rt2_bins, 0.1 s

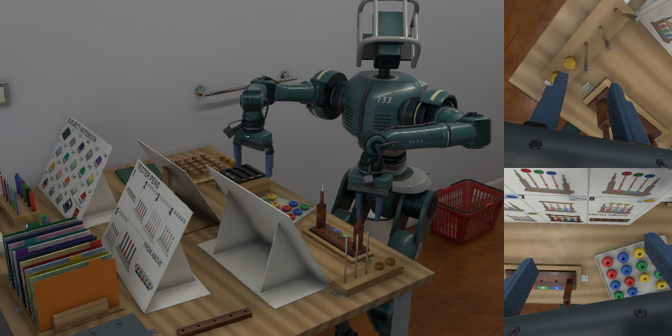R 592 -96 267, -1 0 -100, 0 -100 0, 110. L 531 268 208, 2 3 -100, 24 -97 -2, 41. Base. Camera 1906 1060 994, -69 -61 -38, -66 75 -1

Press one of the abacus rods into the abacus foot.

0 128 128 128 128 128 128 0 128 128 128 128 128 128 196 128 128 128
